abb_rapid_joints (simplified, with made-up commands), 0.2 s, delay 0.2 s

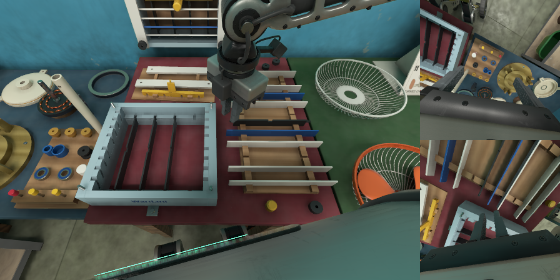R joints 107 38 -112 118 -84 74 139, 373 -127 112, 0 0 -100, -89 -45 0, 18. L joints 105 77 -76 114 -74 114 -139, 340 350 276, 0 0 -100, 0 100 0, 110. Torso joints 361. Base. Head -13 57. Camera 108 -16 440, 52 -12 -84, -23 -97 0
T_ROB_R: MoveAbsJ [106.7,38.0,-112.0,117.8,-83.6,74.1,139.5], v10, fine, tool0;
T_ROB_R: g_MoveTo 18.2;
T_ROB_L: MoveAbsJ [105.3,77.1,-76.4,114.4,-74.0,114.2,-138.8], v10, fine, tool0;
T_ROB_L: g_MoveTo 110.0;
Set_torso [361.1];
Set_base [0.0,0.0,0.0];
Set_head [-13.2,57.4];

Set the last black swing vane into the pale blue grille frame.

T_ROB_R: MoveAbsJ [108.0,48.3,-114.1,119.3,-84.6,75.2,148.3], v300, fine, tool0;
T_ROB_L: MoveAbsJ [105.3,77.0,-76.4,114.4,-74.0,114.2,-138.7], v10, fine, tool0;
